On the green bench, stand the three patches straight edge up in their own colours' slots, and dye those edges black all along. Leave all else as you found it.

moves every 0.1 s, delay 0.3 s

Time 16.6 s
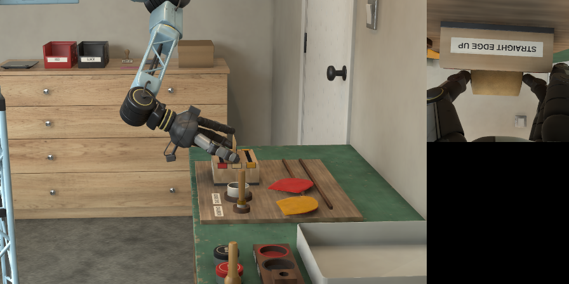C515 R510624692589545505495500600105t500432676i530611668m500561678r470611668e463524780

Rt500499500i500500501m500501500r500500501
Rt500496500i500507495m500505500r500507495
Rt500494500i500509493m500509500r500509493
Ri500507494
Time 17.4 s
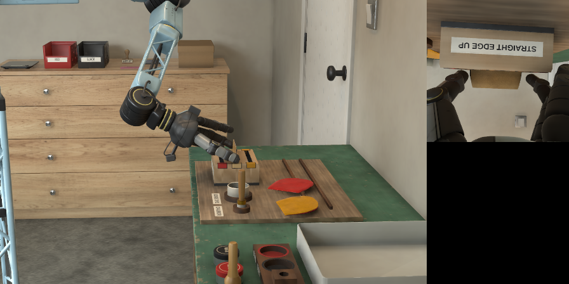C515 R510624692589545505495500600120t500427676i530616664m500570678r470617663e463524780

Ri500504496
Ri500502498
Rr500502498
hold
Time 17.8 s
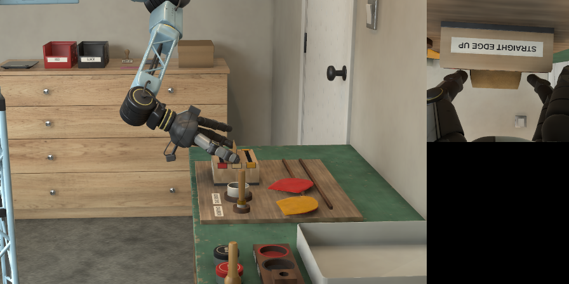C515 R510624692589545505495500600121t500426676i530623659m500571678r470623659e463524780

hold
R500491500r500503497
R500482500
R501470499
R502463497501501500500t500502500m500499500r500502498
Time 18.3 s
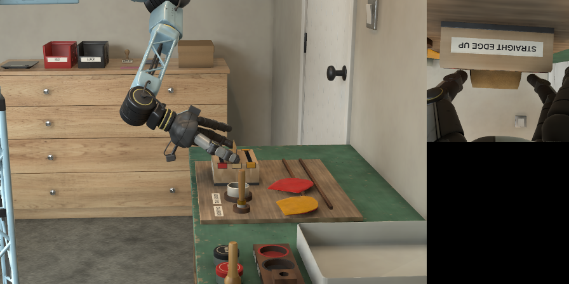C515 R510623691589545505495500600122t500426676i530624657m500571678r470622659e463524781

R505463490507504503500t500504501i500498502m500494501r500501499
R510470482514508507500t500502500i500501500m500499500r500503498
R516478471521512511500r500504496
R520482464526514514500r500503497
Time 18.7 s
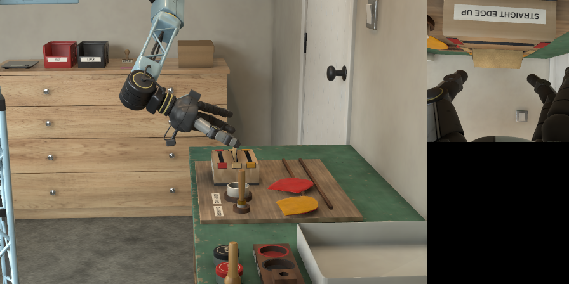C515 R510610690588547504497496600119t500428676i530624657m500570678r470622660e466514782

R522483460529515516500
R522484458529516516500
R522487458529516516500e536446432
R521490459529516517500
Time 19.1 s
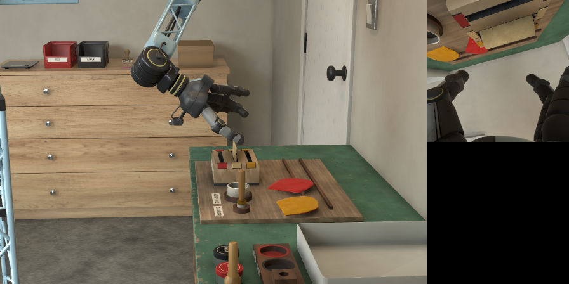C515 R517602677580560507519464591118t500428676i530624658m500569678r470625657e483493764

R521494459529516517500e522460427
R521497458528516517500e517466427
R521502459524518518500e511474439
R521504461520521519500e506479452
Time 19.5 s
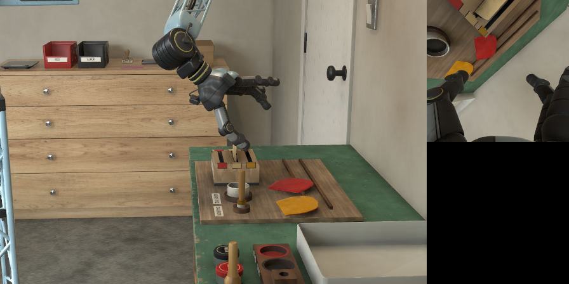C515 R526598661568571517549439562118t500429676i530624658m500570678r470625657e496473736

R519510465517522520500e503489461
R519511467515521519500e502495463
R519514467514520518500e502503462
R517517467514519518500e501507457
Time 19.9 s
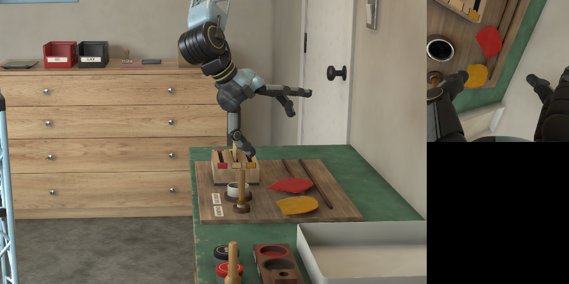C515 R534601645554581523577442525118t500429676i530624658m500570678r470625657e499465713

R516519468514519517500e498503446
R517518469513519516500e495501439
R518516469513519516500e494510444
R516517471512517515500
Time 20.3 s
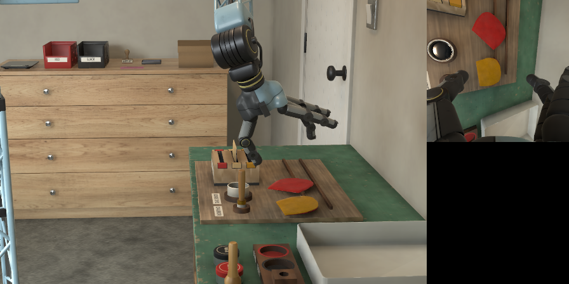C515 R541608631539588528592462491118t500429676i530624658m500570678r470625657e500467694

R513521476511515513500
R509522483508511509500
R504521491504506504500
R501516497
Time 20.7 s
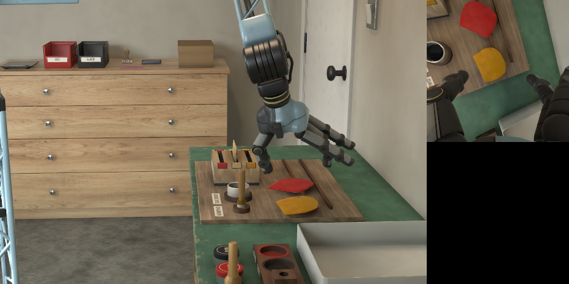C515 R548616620527590535592486464118t500429676i530624658m500570678r470625657e497475675

R500509501
hold
hold
hold
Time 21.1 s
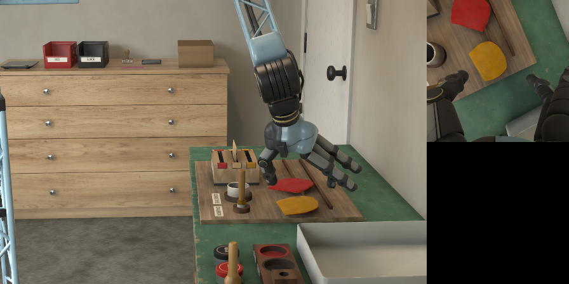C515 R549622617525589537591491459118t500429676i530624658m500570678r470625657e496483670

R501507502
R502516504
R503525505
R504527506
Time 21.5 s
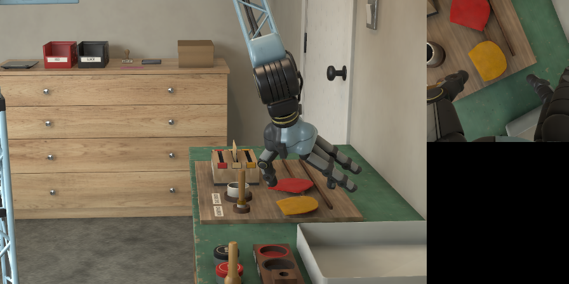C515 R549623617526589537591491459118t500429676i530624658m500570678r470625657e496484670

R503523505
R502516503
R501512500
R500511500
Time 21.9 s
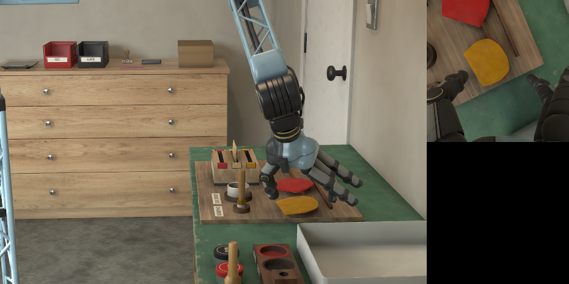C515 R550633619525589537591491459118t500429676i530624658m500570678r470625657e495492669

hold
R500503501
R500502501499500499500
hold
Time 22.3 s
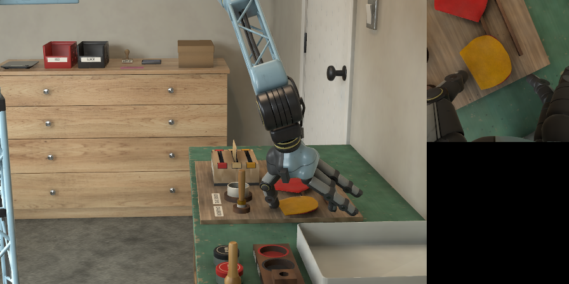C515 R551637619525589537591492459118t500428675i530624658m500570678r470625657e494495668

R501502501
R506502502t500500501
R511501503t500500501
R515500504
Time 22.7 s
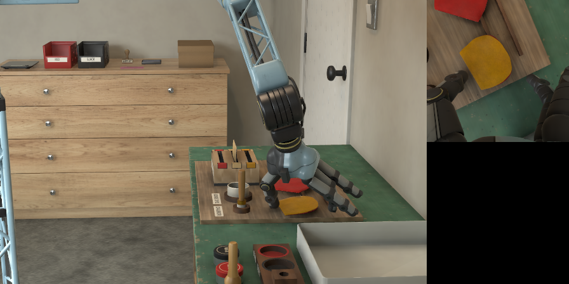C515 R551637619525590537591492459118t500428675i530624658m500570678r470625657e495496669

R517500504
R517500503t500503501
R517500503
R517501503t500503500
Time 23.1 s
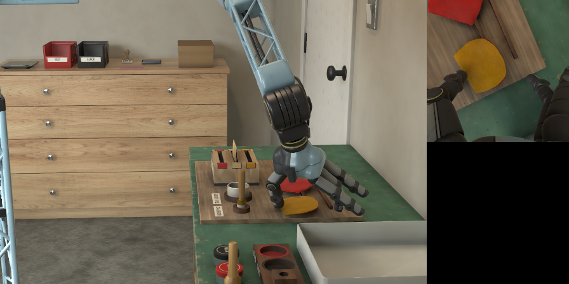C515 R556637620525590537591492459120t500426676i530624658m500570678r470625657e494497669

R517501504t500504500
R516501503
R514500503
R509500502
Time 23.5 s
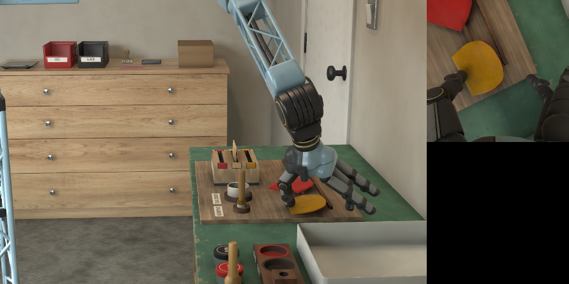C515 R563637621525590537591492459119t500427676i530624658m500570678r470625657e494500668

hold
R501501500t500503501
hold
R500500500
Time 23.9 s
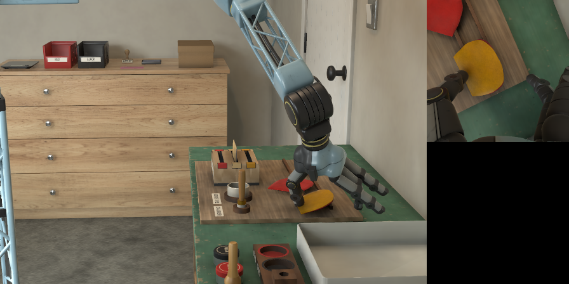C515 R566637622525590537591492459118t500428676i530624658m500570678r470625657e493502668

R499493500
R497486500499502499500
R496484501500507500500t500501500
R494489504501514500500t500499499
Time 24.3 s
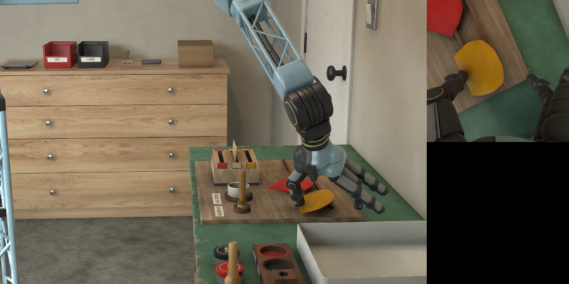C515 R566636622525589537591491459117t500429676i530624658m500570678r470625657e494501668

R493493506502522501500
R492495509502528501500
R491496510502531501500t500499500
R491496510503533501500t500499500
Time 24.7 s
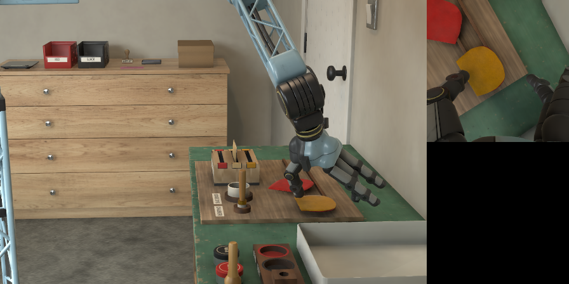C515 R564631623532589532581492442117t500430676i530624658m500570678r470625657e496491674

R491496509503533502500
R492496510503532502500
R492497511502529502500
R493497509502527501500
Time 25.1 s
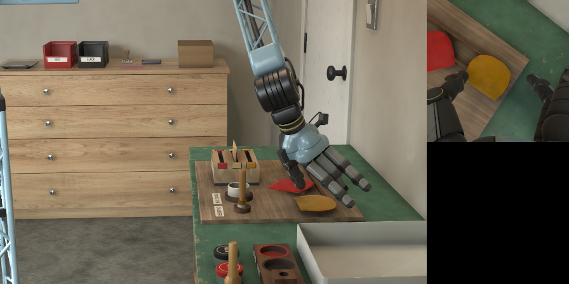C515 R561629627542589518547496412118t500429676i530624658m500570678r470625657e499480682

R495498507501520501500
R496499504501514501500
hold
R500499501500502500500
